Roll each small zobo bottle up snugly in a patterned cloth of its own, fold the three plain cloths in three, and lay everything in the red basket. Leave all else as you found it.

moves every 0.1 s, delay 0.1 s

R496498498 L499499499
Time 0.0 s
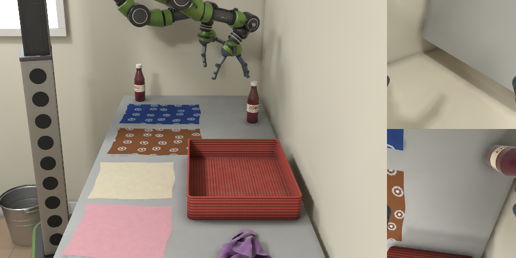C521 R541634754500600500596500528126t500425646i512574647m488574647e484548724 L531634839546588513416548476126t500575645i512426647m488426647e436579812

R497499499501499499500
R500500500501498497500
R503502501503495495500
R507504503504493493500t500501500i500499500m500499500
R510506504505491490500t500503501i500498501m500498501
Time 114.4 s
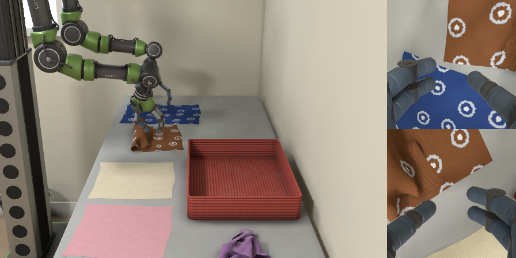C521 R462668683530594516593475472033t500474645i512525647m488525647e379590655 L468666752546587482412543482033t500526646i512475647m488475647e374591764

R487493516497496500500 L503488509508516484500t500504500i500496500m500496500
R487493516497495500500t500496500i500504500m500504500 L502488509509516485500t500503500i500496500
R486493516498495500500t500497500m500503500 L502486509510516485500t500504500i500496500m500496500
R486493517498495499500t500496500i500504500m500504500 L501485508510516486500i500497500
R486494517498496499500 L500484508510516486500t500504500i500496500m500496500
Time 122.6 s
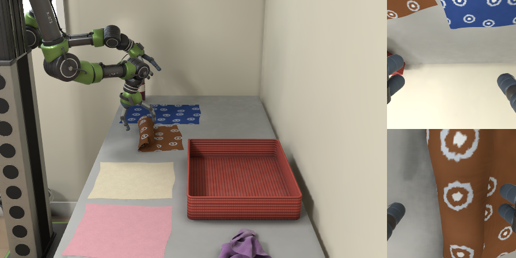C521 R445678727530595505594469515100t500441645i512558647m488558647e384603667 L457635773568571480528500596099t500558646i512443647m488442646e328594761

R471495495
R471500495
R474506495
R479511496
R489514498
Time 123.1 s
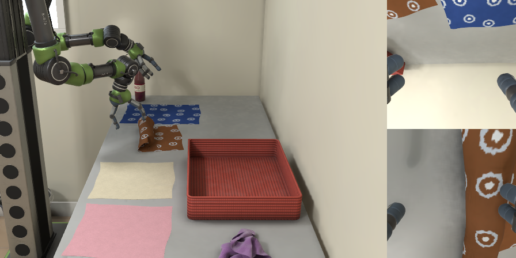C521 R434677725531595505594469515100t500441645i512558647m488558647e377604661 L457635773568571480528500596099t500558646i512443647m488442646e328594761

R498515499
R505510500
R508504501
R511500501
R514498501
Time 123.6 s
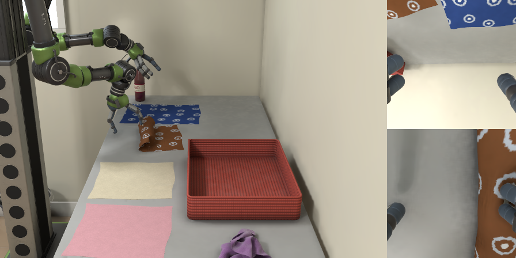C521 R432681725531595505594469515100t500441645i512558647m488558647e377604661 L457635773568571480528500596099t500558646i512443647m488442646e328594761

R517497502
R519498502
R520499502
R520499502i500499500m500498501
R519500503
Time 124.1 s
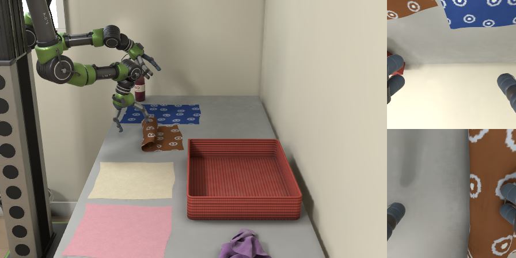C521 R438680726531595505594468515101t500441645i512559647m488559646e380603664 L457635773568571480528500596099t500558646i512443647m488442646e328594761

R519501503
R519502503i500498500m500496501
R519503502
R518504502i500497500
R517505502i500497501m500495501
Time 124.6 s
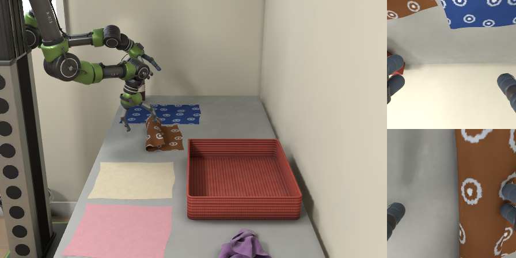C521 R447680727531595505594468515101t500441645i512560646m488560646e386602668 L457635773568571480528500596099t500558646i512443647m488442646e328594761

R515505502i500496501
R511505502m500494501
hold
R503502500i500495501
hold
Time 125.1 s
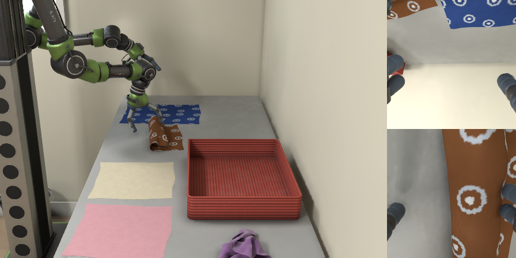C521 R453681728531595505594468515100t500441645i512559646m488559647e390601672 L457635773568571480528500596099t500558646i512443647m488442646e328594761

hold
Rm500496500
hold
hold
Ri500498501
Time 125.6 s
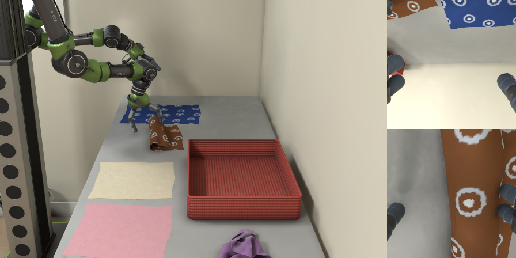C521 R453681728531595505594469515098t500441645i512557647m488557647e391600672 L457635773568571480528500596099t500558646i512443647m488442646e328594761

Rm500498500
R499497499i500499500
R502491499i500499500m500499500
R499486499
R493483498i500501500m500502500
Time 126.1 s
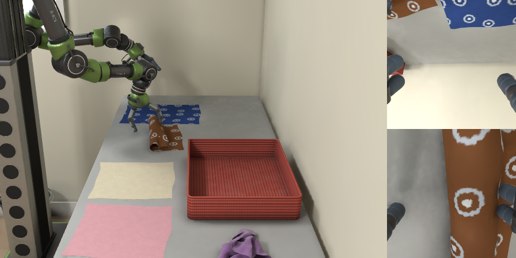C521 R453681728531595505594469515098t500441645i512556647m488556646e391600672 L457635773568571480528500596099t500558646i512443647m488442646e328594761

R482486496i500502500
R474491495m500502500
R471498495
R470505495
R478511496
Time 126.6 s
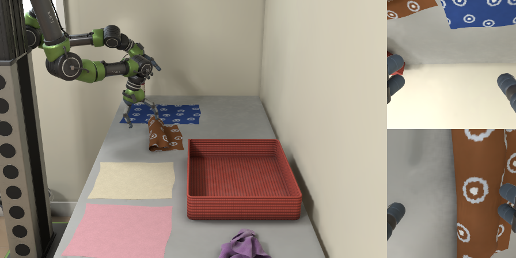C521 R447676727531595505594469515099t500441645i512558647m488557647e386602668 L457635773568571480528500596099t500558646i512443647m488442646e328594761

R489516498
R499515500
R505509501
R509502501
R512499501
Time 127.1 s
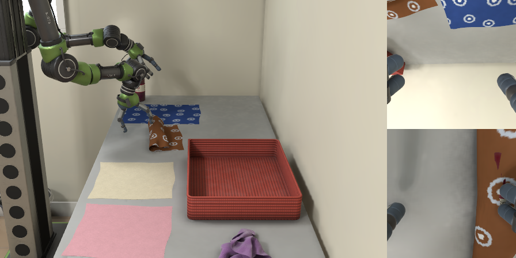C521 R443681726531595505594469515099t500441645i512558647m488557647e383603667 L457635773568571480528500596099t500558646i512443647m488442646e328594761

R514497501
R515497502
R516497502
R517498502i500499500
R517499502
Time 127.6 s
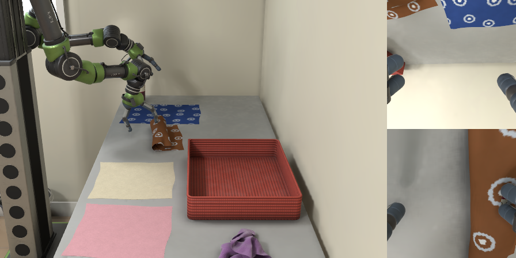C521 R448680727531595505594469515100t500441645i512559647m488558646e387602669 L457635773568571480528500596099t500558646i512443647m488442646e328594761

R517499502
R516500502
R517500502i500498500
R517501502m500500501
R517502503
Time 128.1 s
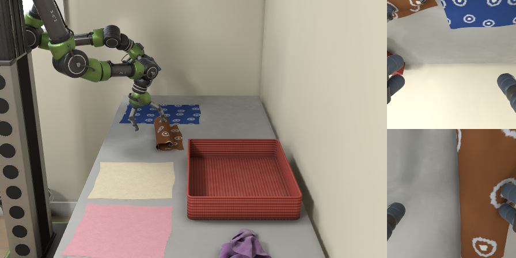C521 R455680728531595505594469515101t500441645i512559646m488559646e392600673 L457635773568571480528500596099t500558646i512443647m488442646e328594761

R516503502m500499501
R516503502i500497500
R514504502
R511504502i500496501m500497500
R507503501
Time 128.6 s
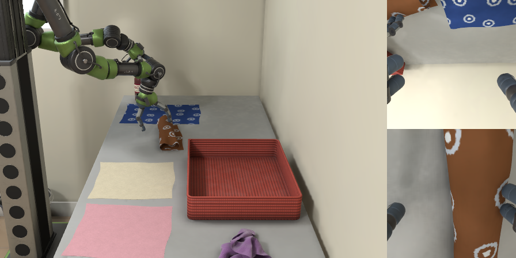C521 R462681729531595505594469515101t500441645i512559646m488559647e398597676 L457635773568571480528500596099t500558646i512443647m488442646e328594761

hold
Rm500498500
Rm500499500
Rm500501500
Ri500498501
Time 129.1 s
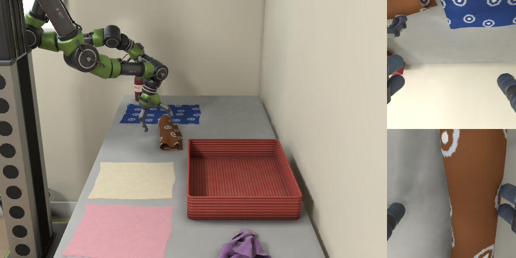C521 R464681730531595505594469515099t500441645i512557646m488557647e400596678 L457635773568571480528500596099t500558646i512443647m488442646e328594761

R499499499
R501493499
R501487500
R495483499i500499500
R486484497i500501499
R476489496i500502499
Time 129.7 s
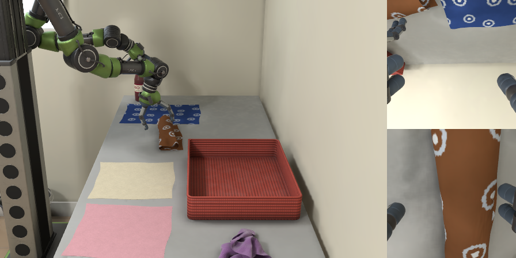C521 R465678730531595505594469515099t500441645i512556647m488558647e400597677 L457635773568571480528500596099t500558646i512443647m488442646e328594761

R471495495
R470503495
R474510495
R484515497
R494517499
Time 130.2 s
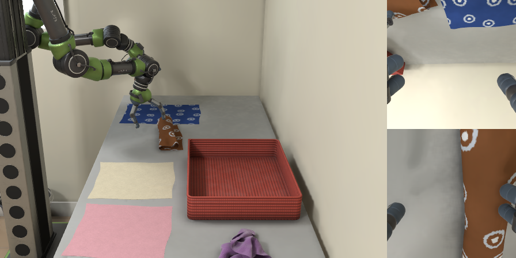C521 R456677728531595505594469515099t500441645i512558646m488558647e391600672 L457635773568571480528500596099t500558646i512443647m488442646e328594761

R501513499
R506506500
R510500501
R513497502
R515496502
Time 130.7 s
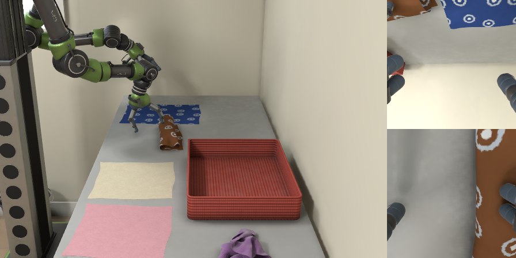C521 R455681728531595505594469515100t500441645i512558646m488559646e392600673 L457635773568571480528500596099t500558646i512443647m488442646e328594761

R517496502m500498500
R517497502
R518498502
R517499502
R517499502m500497501
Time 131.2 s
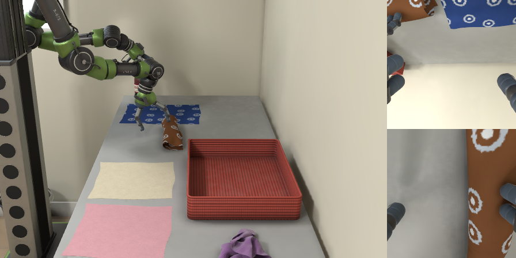C521 R461680729531595505594469515100t500441645i512558646m488559646e397598676 L457635773568571480528500596099t500558646i512443647m488442646e328594761

R517500503i500500501
R517500503
R517502502i500499501
R517502502
R517503502m500497501
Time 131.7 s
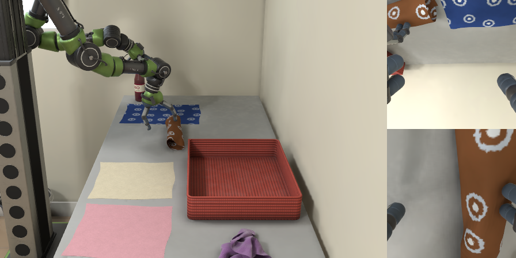C521 R468680731531595505594468515101t500441645i512560647m488559646e403595679 L457635773568571480528500596099t500558646i512443647m488442646e328594761

R516504502i500497501
R516505502
R515505502i500496500
R513505501m500496500
R509503501
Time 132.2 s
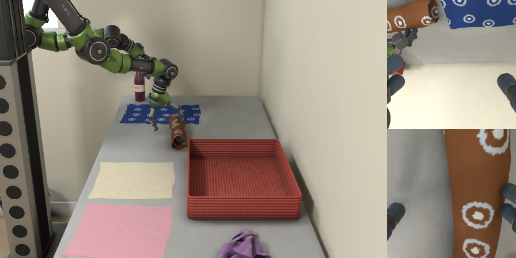C521 R475681732531595505594469515100t500441645i512559647m488558647e410590684 L457635773568571480528500596099t500558646i512443647m488442646e328594761

R505502500
hold
Rm500499500
Ri500501500m500501500
Rm500502500
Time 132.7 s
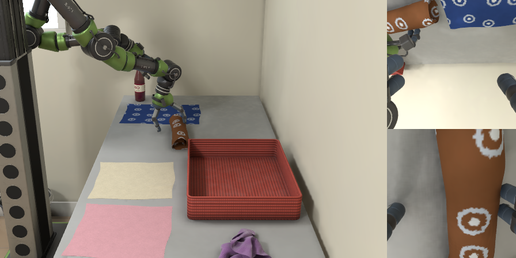C521 R478682732531595505594469515098t500441645i512557647m488555647e414587686 L457635773568571480528500596099t500558646i512443647m488442646e328594761

hold
R501493500i500501500m500502500
R504482500
R503471500500501498500
R500463500500503495500
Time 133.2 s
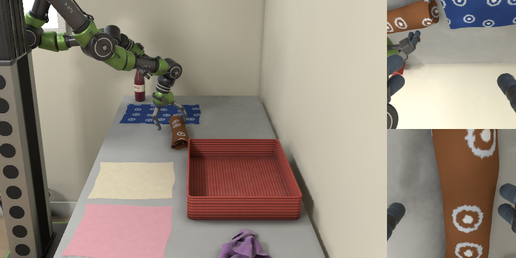C521 R479679732531595505594469515099t500441645i512558647m488558647e414588685 L457635773568571480528500596099t500558646i512443647m488442646e328594761

R494462499499505492500
R488464499498506490500
R487472498498506490500
R490482499
hold
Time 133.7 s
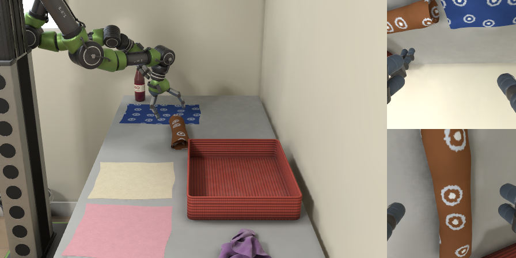C521 R477666732541591501591459510099t500441645i512558647m488558647e404594680 L457635773568571480528500596099t500558646i512443647m488442646e328594761

hold
hold
hold
B500500501
B501503508
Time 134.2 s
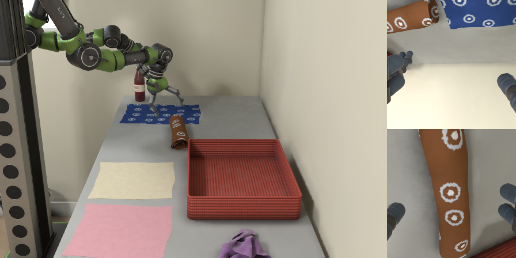C521 R476665732542591500590458509099t500441645i512558647m488558647e402595679 L457635773568571480528500596099t500558646i512443647m488442646e328594761

B504508522
B506514538
B508519551
B509523561
B510526569
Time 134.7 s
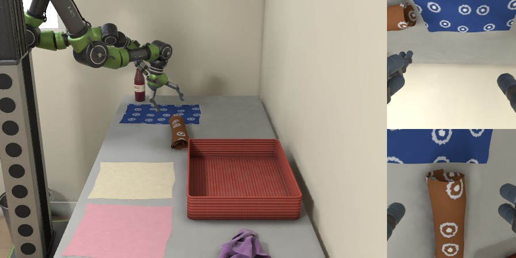C521 R475665753542591506588458520099t500441645i512558647m488558647e407595690 L451635791570571489516500599099t500558646i512443647m488442646e325594764

B510527573
R498499499 B510527572
B510525567
B509522559
B507518548
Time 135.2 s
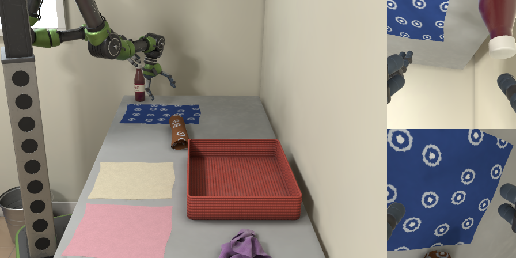C521 R463665799539591516580458542099t500441645i512558647m488558647e414595719 L430635830570571507490500600099t500558646i512443647m488442646e316594770

B505512535
B503506519
hold
hold
hold
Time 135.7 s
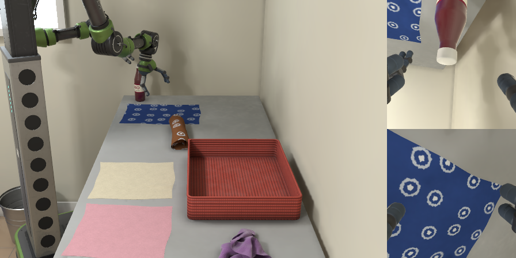C521 R457665813538591519576458549099t500441645i512558647m488558647e415595732 L421635841570571513482500598099t500558646i512443647m488442646e311594772

hold
hold
R499499498500502500500 L499502500
R499499495500505500500t500501500i500499500 L498504499
R498498490501510501500m500499500 L497507497500500499500
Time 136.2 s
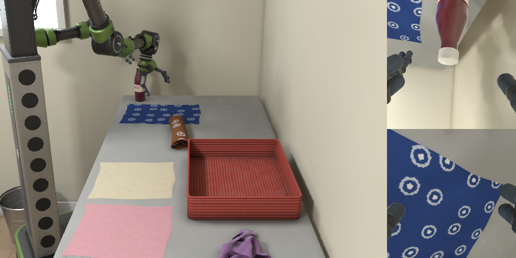C521 R457665812538591519577458548099t500441645i512558647m488558647e415595732 L422635840570571513482500598099t500558646i512443647m488442646e312594771

R497498487501513501500m500499500 L496511496
R496497484501517501500 L497514497501500498500
R494498482501519501500 L497516498501500498500
R492498480502520501500t500505500i500497500m500497500 L497516498
R489498478502520501500t500503500 L497517498500500498500m500501501
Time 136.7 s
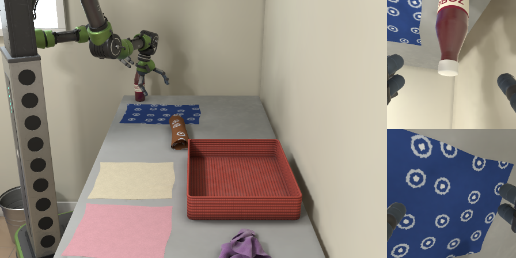C521 R456664807540591512586458531098t500442645i512557647m488557647e413597728 L421641840571569513482500598099t500558646i512443647m488442646e311594771

R486498475502520501500t500506501i500495501m500496501 L497517498500500498500m500501500
R482498471501520500500t500501500i500498500m500498500 L498517498
R477499465501518499500t500504500i500497500m500498500 L498517498500500498500
R471500459500515498500t500500499i500499500 L499517498
R466504457500510497500t500504500i500497500m500498500 L499518499
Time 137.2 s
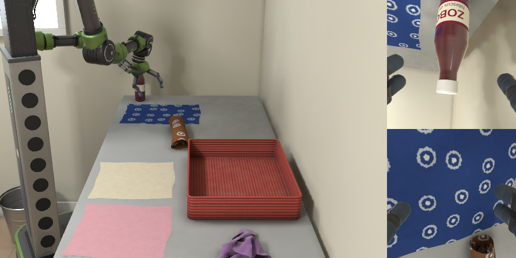C521 R450664796542591503591458506088t500448646i512552647m488553647e409601718 L420648839573568513482501598098t500558646i512443647m488443646e311593770

R462507457499505497500t500499500i500499500 L499517499i500499500
R460513460500502496500t500499500 L499517499t500497500i500502500m500504500
R458516462500500496500t500499500i500499500m500498500 L500517499t500498499m500501500
R457521465500500496500t500501500 L502517500t500496500m500504500
R457523466500500496500t500502500i500498500m500498500 L504517500501500500500t500490501i500508501m500509501
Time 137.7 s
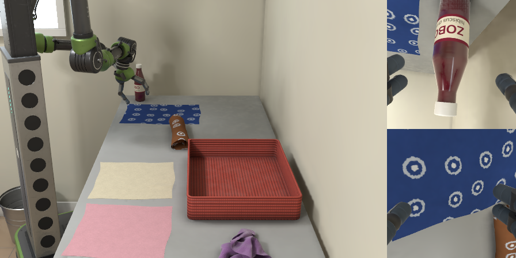C521 R436667781546589500589454500086t500448645i512551647m488551647e400604699 L420654839573567513482501598095t500557646i512444647m488445646e312594770

R458527468500500496500t500505500i500497500m500498500 L505516500t500498500i500500499m500502500
R460529470t500501500i500499500m500499500 L507515500t500501500i500501499m500499500
R465533474 L507514501i500499499
R470534478 L508513501
R478531484 L506511501
